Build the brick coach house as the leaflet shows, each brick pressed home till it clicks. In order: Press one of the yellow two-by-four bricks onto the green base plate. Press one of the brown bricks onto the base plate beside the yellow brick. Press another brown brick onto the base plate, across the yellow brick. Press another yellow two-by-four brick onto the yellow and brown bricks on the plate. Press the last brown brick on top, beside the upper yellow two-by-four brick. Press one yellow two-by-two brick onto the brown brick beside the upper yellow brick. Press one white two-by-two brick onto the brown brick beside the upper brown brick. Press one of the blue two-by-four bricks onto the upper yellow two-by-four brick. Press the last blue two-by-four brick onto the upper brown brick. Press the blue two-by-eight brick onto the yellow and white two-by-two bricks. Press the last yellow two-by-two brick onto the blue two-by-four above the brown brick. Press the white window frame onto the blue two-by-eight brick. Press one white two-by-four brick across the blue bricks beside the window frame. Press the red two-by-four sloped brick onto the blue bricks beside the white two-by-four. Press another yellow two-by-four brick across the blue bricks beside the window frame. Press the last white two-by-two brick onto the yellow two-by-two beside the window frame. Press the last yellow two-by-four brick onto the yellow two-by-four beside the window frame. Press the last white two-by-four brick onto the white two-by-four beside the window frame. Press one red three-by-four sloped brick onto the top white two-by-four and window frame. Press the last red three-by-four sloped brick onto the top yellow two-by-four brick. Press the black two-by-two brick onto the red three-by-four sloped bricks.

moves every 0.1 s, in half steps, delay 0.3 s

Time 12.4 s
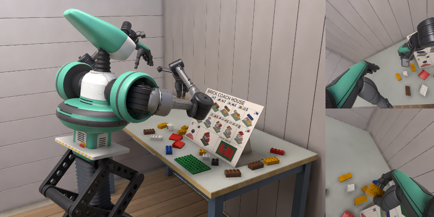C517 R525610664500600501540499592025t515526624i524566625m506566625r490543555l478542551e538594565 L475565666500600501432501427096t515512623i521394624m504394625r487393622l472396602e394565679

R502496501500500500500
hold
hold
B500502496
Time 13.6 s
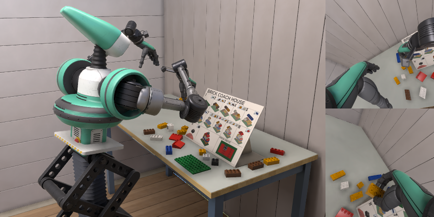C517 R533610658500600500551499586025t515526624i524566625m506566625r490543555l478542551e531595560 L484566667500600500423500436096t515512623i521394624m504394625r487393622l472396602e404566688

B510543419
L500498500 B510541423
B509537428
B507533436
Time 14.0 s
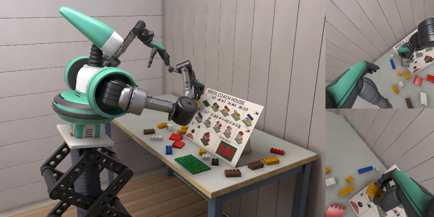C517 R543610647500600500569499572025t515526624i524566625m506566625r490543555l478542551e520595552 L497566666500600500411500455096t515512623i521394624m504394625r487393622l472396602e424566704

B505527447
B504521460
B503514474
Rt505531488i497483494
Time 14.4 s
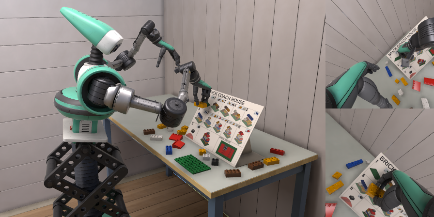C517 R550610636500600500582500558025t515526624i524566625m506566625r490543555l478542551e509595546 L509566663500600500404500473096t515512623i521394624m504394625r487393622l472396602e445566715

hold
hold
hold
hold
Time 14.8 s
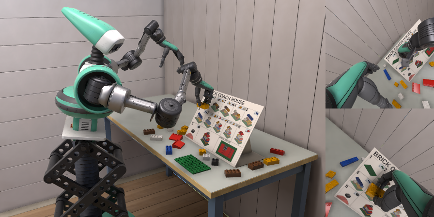C517 R552610632500600500585500553025t515526624i524566625m506566625r490543555l478542551e504595544 L512566662500600500402500479096t515512623i521394624m504394625r487393622l472396602e454566718

hold
hold
hold
hold
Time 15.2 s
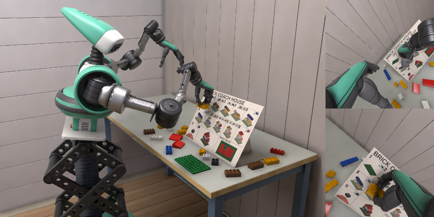C517 R552610631501600500585499553025t516526624i524566625m506566625r490543555l478542551e504595544 L512565661500600500402500479096t515512623i521394624m504394625r487393622l472396602e454566718

Rt503532488i497482494 L496504515e480496513
L490508535e454492529
L485514560e428490540
L481520576e415500543
L476524591e405514542
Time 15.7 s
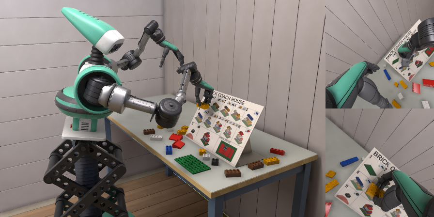C517 R552610631500600500585499553025t516526624i523566625m506566625r490543555l478542551e504595545 L512566662500600500402500479096t515512623i521394624m504394625r487393622l472396602e453566718

L476526599e400518536
Rt502532487m500486494 L476526599
L478524592
L481522576501500498500
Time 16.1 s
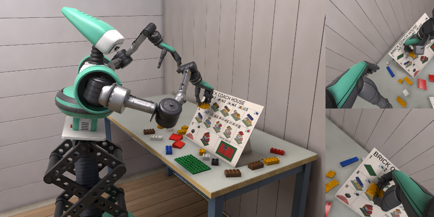C517 R552610632501600500585499553025t516526624i522566625m506566625r490543555l478542551e504595545 L509569676500600500402500479096t515512623i521394624m504394625r487393622l472396602e437566727

L485518560
L491516539
L494514521
L498508508
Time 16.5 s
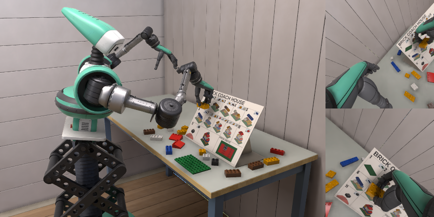C517 R552610632500600500585499553025t515526624i522566625m506566625r490543555l478542551e504595545 L505575695500600500402500479096t515512623i521394624m504394625r487393622l472396602e419569731

L499502502
hold
hold
R494508486
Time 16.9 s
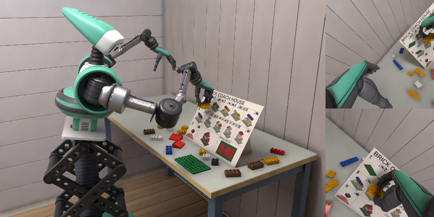C517 R552610631500600500585499553025t515526624i522566625m506566625r490543555l478542551e504595545 L503577700500600500402500479096t515512623i521394624m504394625r487393622l472396602e413569731

R488520468t502533487
R482534445500502500500
R476542431
R470550417499504502500
R468556408
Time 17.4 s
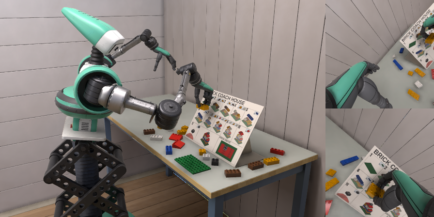C517 R551612629501600500585499553025t515526624i522566625m506566625r490543555l478542551e504597542 L504577701501600500402500479096t515512623i521394624m504394625r487393622l472396602e413569731

R465560403499504502500
R465562403
R465560403502502501500e432498396
R465560403501502502500e429484399
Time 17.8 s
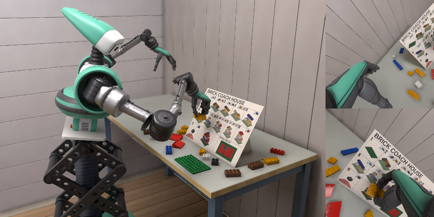C517 R545621613501600500586499551025t514526624i522566625m506566625r490543555l478542551e497603525 L504577700501600500402501479096t515512623i521394624m504394625r487393622l472396602e413569731

R466560401499504502500
R465560403499504502500
R468558408
R470552417499502502500
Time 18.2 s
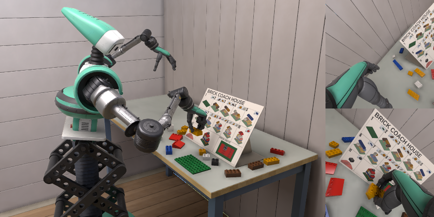C517 R538634594501600501587499549025t514526624i522566625m506566625r490543555l478542551e483603505 L504577700501600500402501479096t515512623i521394624m504394625r487393622l472396602e413569731

R474546430499502502500
R480540445
R487530465500502500500
R493520479
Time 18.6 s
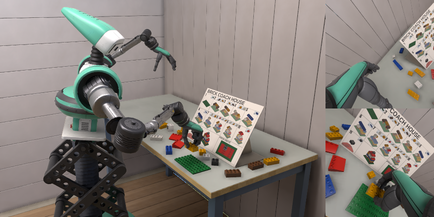C517 R532645576500600500588499548025t514526624i522566625m506566625r490543555l478542551e469595489 L503577700501600500402501479096t515512623i521394624m504394625r487393622l472396602e413569731

hold
hold
R500500500
hold
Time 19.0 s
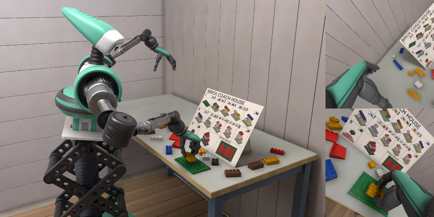C517 R529652568500600500588499547025t514526624i522566625m506566625r490543555l478542551e463589484 L503577700501600500402501479096t515512623i521394624m504394625r487393622l472396602e413569731

hold
R501508498500502500500
R501516496500504500500
R501520498
R500518500
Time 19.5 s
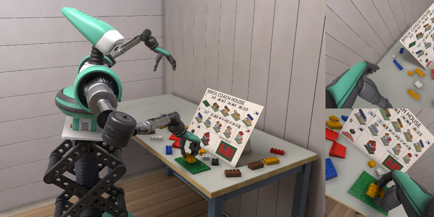C517 R529652567500600500589500546025t514526624i522566625m506566625r490543555l478542551e463589484 L504577700501600500402501479096t515512623i521394624m504394625r487393622l472396602e413569731

R500514500
R500510500
hold
R500502500
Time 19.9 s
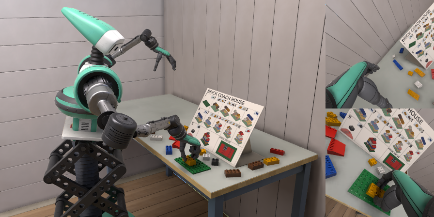C517 R529656567500600500589500545025t514526624i522566625m506566625r490543555l478542551e463590485 L504577700501600500402501479096t515512623i521394624m504394625r487393622l472396602e413569731

hold
hold
L500500500
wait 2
R500504500
R500508500
R500514500
R500518500
R498522499
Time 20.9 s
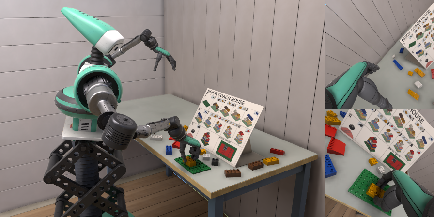C517 R529657567500600500589500545025t514526624i522566625m506566625r490543555l478542551e463591485 L503577700501600500402501479096t515512623i521394624m504394625r487393622l472396602e413569731

R499524498
R499526498i499482493m499485494
R499528498t504534486
R498528499t504535486
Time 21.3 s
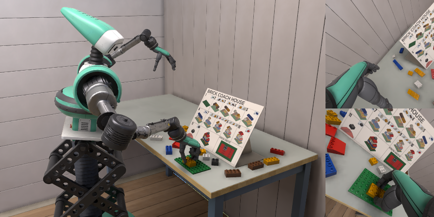C517 R529658567501600500589499545025t514526624i522566625m506566624r490543555l478542551e463591485 L503577701501600500402501479096t515512623i521394624m504394625r487393622l472396602e413569731

Rt506537485m500483493
Rt506538484i498481494
R499522498501500502500
Rm499482493
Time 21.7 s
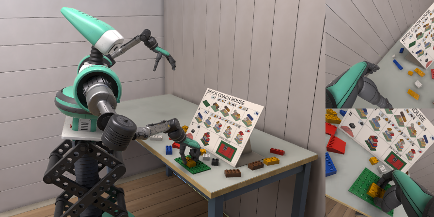C517 R529659567501600500589499545025t513525624i523565624m505566624r490543555l478542551e463592485 L503577701501600500402501479096t515512623i521394624m504394625r487393622l472396602e413569731

hold
Rt504530490i499486496m499487495
Rt501511498i500495499m500495499
Rt500499500i500501500m500501500
R498520499t500499500m500501500
R498518499t500498500i500502500m500502500
R499510498t501497500i500503500m500502500
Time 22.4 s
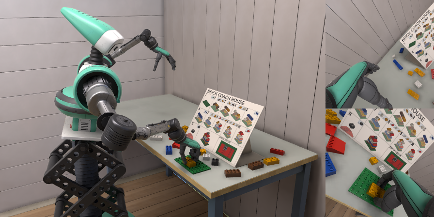C517 R529659567501600501589499545026t513525624i523565625m507566624r490543555l478542551e463592485 L503577701501600500402501479096t515512623i521394624m504394625r487393622l472396602e413569731

R499498498t501493500i500507500m500506500r500499502l500499501
R499474498t502487501i500515501m500514501
R505448497500502500500t502483501i500522501m500522501r500499505l501498505
R530436488500510500500t501484501i501520501m500520501r500499504l501499503
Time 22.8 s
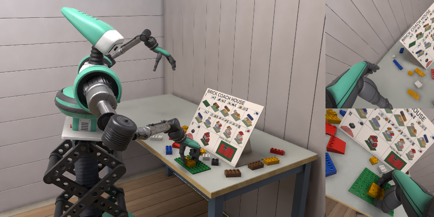C517 R529659567500600501589499545030t513523623i523567624m507568624r490543555l478542551e463592485 L503577701501600500402501479096t515512623i521394624m504394625r487393622l472396602e413569731

R560444473500522500500t501485500i501517500m500517500r500499506l501499506
R587460458500530500500t500485500i500511500m500514500r500499505
R602476450498534499500t500488500i500510500m500510500r500499505l500499504
R606494441498530499500r500500502l500500502e529520521
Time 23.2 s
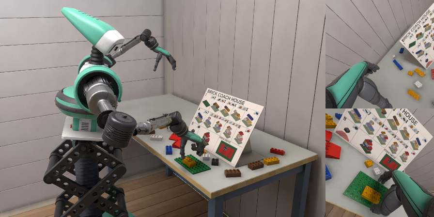C517 R532650565500600501591500541072t515504624i523591626m507591625r490541560l478540555e463589484 L503577700501600500402501479096t515512623i521394624m504394625r487393622l472396602e413569731

R601508437498526499500r500500501
R597514438498522499500
R592512447499520498500
R580512458499518498500
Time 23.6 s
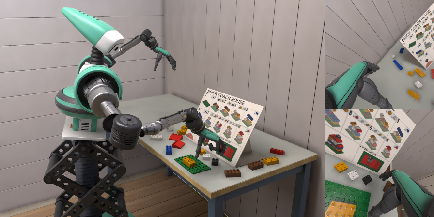C517 R552646555500600500598500521096t515491624i524603625m507603626r490540566l478539559e468592488 L504577700501600500402501479096t515512623i521394624m504394625r487393622l472396602e413569731

R563512468499514498500
R541514480498508499500
R522512488499504498500
R507508496
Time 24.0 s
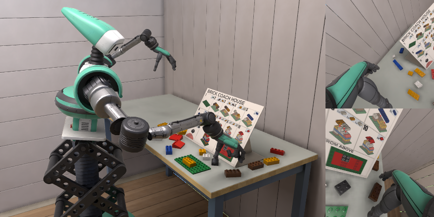C517 R569648545500600500600500507096t515490624i524603625m507603626r490540566l479539560e474597493 L504577700501600500402501479096t515512623i521394624m504394625r487393622l472396602e413569731

hold
hold
hold
hold
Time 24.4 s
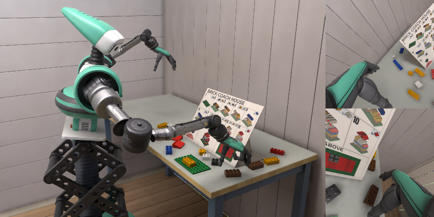C517 R573650542501600500600499504096t515490624i524603625m507603626r490540566l479539560e476599496 L503577700501600500402501479096t515512623i521394624m504394625r487393622l472396602e413569731

R501516498t500507501i500494501m499495500
R499532498499502502500t500513501i500488501m499489500
R498542499t500513500i500488500m500489500
R498538501500500500500t500510499i500491499m500488499
R500526500t500510500i500491500m500488500
R500514500t500506500i500489500m500488500
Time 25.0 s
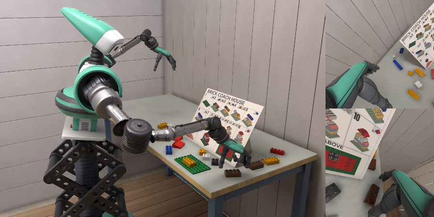C517 R573654542500600500600500504080t515500625i524594626m506595626r490540566l479539560e476601496 L503577700501600500402501479096t515512623i521394624m504394625r487393622l472396602e413569731

R500506500t500506500i500495500m500495500
Rt500501500i500501500m500499500
Rt501518499i499495500m500493499r500500499l500500499
Rt502533494i499486498m500485496r500500497l501500497
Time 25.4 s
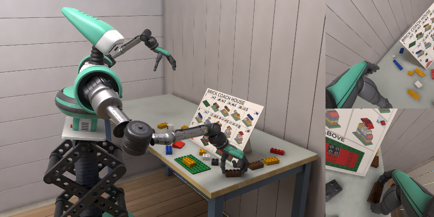C517 R573659542500600500600500504061t515508624i524584626m506584625r490540566l479539560e476602497 L504577700501600500402501479096t515512623i521394624m504394625r487393622l472396602e413569731

Rt504544489i498479497m499478494
Rr500500497
Rt504544488i498477497m499477494r500500497l501500498
R500494500t503542488i499478496l500500498
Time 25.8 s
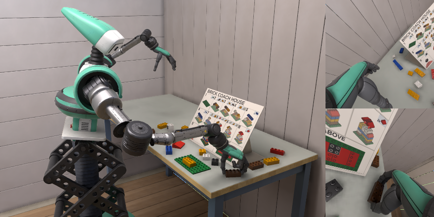C517 R573659542500600500600500504058t515510624i523583626m506583625r490540565l479539558e476602497 L503577700501600500402501479096t515512623i521394624m504394625r487393622l472396602e413569731

R500486500t503540490i499480497m500479495r500500497l500500498
R493474502500498500500t502536492i499482498m500481496r500500497l500500498
R482462505500494500500t502533493i499484498m500482496l500501498
R459456511500486500500t501529495i499486499m500485497r500501498l500501498
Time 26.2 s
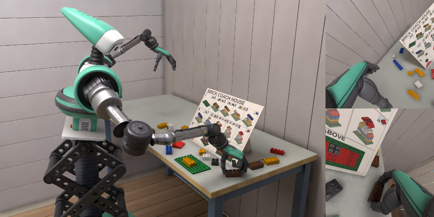C517 R573659542500600500600500504057t515511625i523583626m506583625r490540561l479539555e476602497 L503577700501600500402501479096t515512623i521394624m504394625r487393622l472396602e413569731

R437458517500476500500t501527495i500487498l500501498
R416464524500470500500t501525496i500488499m500486498r499501498
R406468530502468501500t501524496r499501499l500501499
R406474538502468501500t501527496i499487499m499485497l500501499
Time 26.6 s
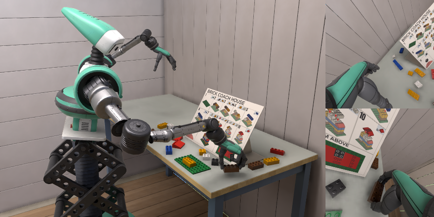C517 R569652543500600500600500508058t515510625i523583626m506583625r491540558l479540553e474599494 L504577700500600500402500479096t515512623i521394624m504394625r487393622l472396602e413569731

R411484541501470502500t502529495i499486499m499484497r500502499
R424494541499472502500t502532494i499484498m499483496
R438504534499476502500t502533493m500482496
R457512525502482501500t502534493i499484498
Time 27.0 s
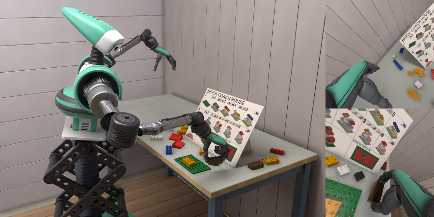C517 R550646550501600499595499531058t515510624i524583625m506583626r490542557l478541551e464587484 L503577700501600500402501479096t515512623i521394624m504394625r487393622l472396602e413569731

R477516514502490501500
R490514506t502533493
hold
hold
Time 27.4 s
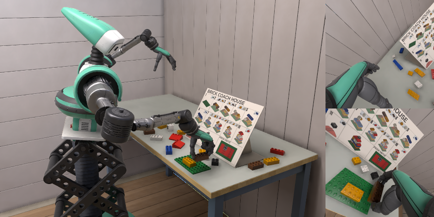C517 R540646556501600499590500544058t515510624i524583625m507583625r490543556l478542551e462584483 L503577701500600500402501479096t515512623i521394624m504394625r487393622l472396602e413569731

Rt502532494i498485498m499483496
hold
Rt502531494m499484496
hold
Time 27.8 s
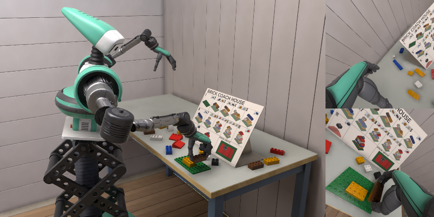C517 R538648557501600500589500546058t515510624i524583625m507583625r490543556l478542551e461584483 L504577700501600500402501479096t515512623i521394624m504394625r487393622l472396602e413569731

Rt502530495i499486499
hold
R499502502
R499510504498498499500
R499522504t502531494i499485498
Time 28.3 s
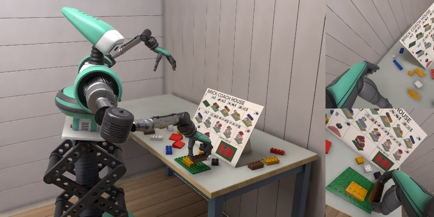C517 R538648557501600500589500546058t515510624i523583625m506583625r490543556l478542551e461584483 L504577700501600500402501479096t515512623i521394624m504394625r487393622l472396602e413569731

R499526502
R499526502498500499500
R497524503t502533493m500483496
R496522505
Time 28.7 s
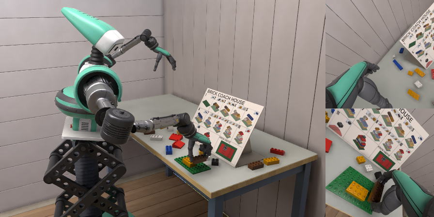C517 R538651557501600499589500546058t515510624i523583625m506583625r490543556l478542551e462586483 L503577700501600500402501479096t515512623i521394624m504394625r487393622l472396602e413569731

R498516501
R500508500
R500506500t502532494m499484496
R500504500
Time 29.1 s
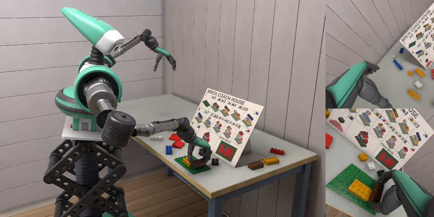C517 R538655558501600498589500547058t515510624i523583625m507583625r490543556l478542551e462588484 L504577700501600500402501479096t515512623i521394624m504394625r487393622l472396602e413569731

R498504499
Rt502531495i499486499
hold
hold
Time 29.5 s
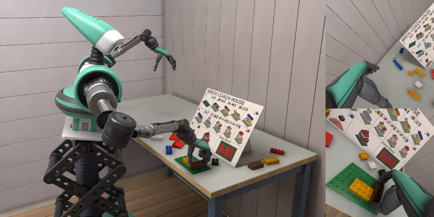C517 R538657558501600498589500546058t515510624i523583625m506583625r490543556l478542551e463589484 L503577700501600500402501479096t515512623i521394624m504394625r487393622l472396602e413569731

hold
R500500500t502532494i499485498
R500496500
Rt502533493i499484498m500483496
Rt502534493
R500498500500502500500
hold
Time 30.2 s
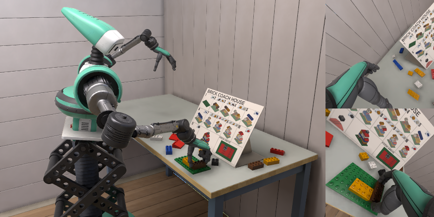C517 R538657558501600498589500546058t515510625i523583625m506583625r490543556l478542551e463589484 L504577700500600500402501479096t515512623i521394624m504394625r487393622l472396602e413569731

R500502500
R500506500
R500508500
R500510500t502533493i499485498
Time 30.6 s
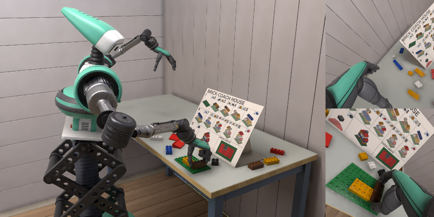C517 R538656558501600498589500546058t515510625i524583625m506583625r490543556l478542551e463589484 L504577700501600500402501479096t515512623i521394624m504394625r487393622l472396602e413569731

R500516500
R500520500
R498522499
R499526498t503533494i499487499m499485497
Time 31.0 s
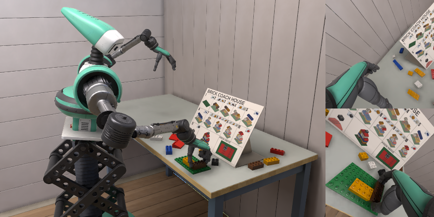C517 R538657558501600498589500546058t515510624i524582625m506582625r490543556l478542551e463590484 L503577700501600500402501479096t515512623i521394624m504394625r487393622l472396602e413569731

R499526498
R498526499t503532495
R499526498e503504503
Re505502504
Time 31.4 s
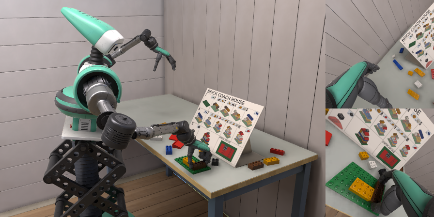C517 R538659558502600498589499546058t515509624i523582625m506582625r490543556l478542551e463591485 L503577701501600500402501479096t515512623i521394624m504394625r487393622l472396602e413569731

R502502499499500502500e498502499
hold
hold
R498504499
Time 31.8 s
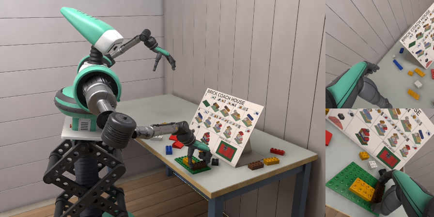C517 R538659558502600498589499546058t514509624i523581625m506581625r490543556l478542551e463590485 L503577701501600500402501479096t515512623i521394624m504394625r487393622l472396602e413569731

hold
R498504499t501531494i499485498m500485497
Rt501535493i499483498m500483496
R498504499t501523497i499489499m500489498
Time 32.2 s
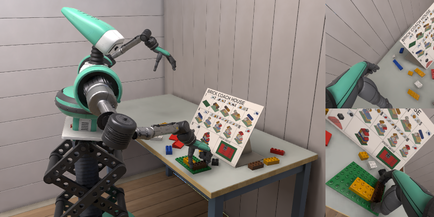C517 R539659558502600498589499546058t515509624i523582625m506582625r490543556l478542551e463591485 L503577701501600500402501479096t515512623i521394624m504394625r487393622l472396602e413569731

R496502499t500506500i500498500m500497500
Rt500499500i500501500m500501500
Rt500499500i500502500m500501500
R500498500t500498500i500502500m500502500
R500488500t500498500i500502500m500502500
R502472501t500494500i500506500m500507500r500499502l500499501
R502450499t500493500i500508500m500508500r500497503l501497503
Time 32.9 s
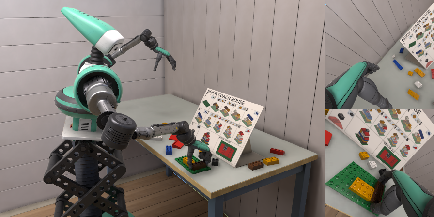C517 R538659558502600498589499546062t515507624i523584625m506584625r490543556l478542551e463590485 L503577700501600500402501479096t515512623i521394624m504394625r487393622l472396602e413569731

R516436494t500495500r500498506l501498505
R553438482500498500500t500498500r500499504
R592450468r500500503l500500502
R620462459t500501500r500500502l500500502
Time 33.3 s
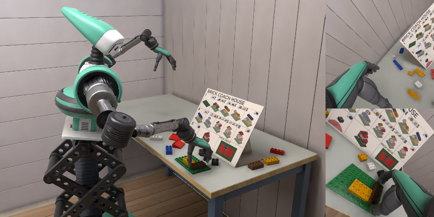C517 R538654558502600498589500546073t515502624i523590625m506590625r490542558l478540552e462588484 L504577700501600500402501479096t515512623i521394624m504394625r487393622l472396602e413569731

R627470457499504502500r500500502
R629476455500512500500r500500502
R629484464500516500500r500500502l500500502
R629502485498516499500r500500502
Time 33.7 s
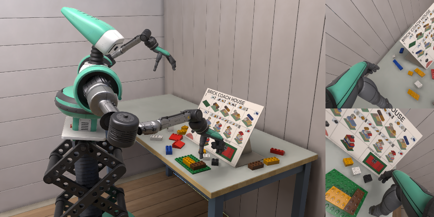C517 R557642552501600499588500547077t515500624i523593625m506593625r490540563l478539557e470593489 L504577700501600500402501479096t515512623i521394624m504394625r487393622l472396602e413569731

R625516513498512499500r500500502
R609532539499504498500l501500501
R591536555499496498500
R567538556499494498500
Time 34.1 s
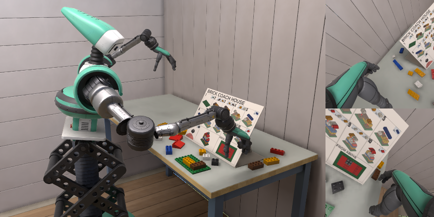C517 R579640546499600500592501539077t515501624i523593625m506593625r490540565l478539558e481598500 L503577700501600500402501479096t515512623i521394624m504394625r487393622l472396602e413569731

R551532546499496498500
R531526530497498497500
R517518515499498498500
R507510504
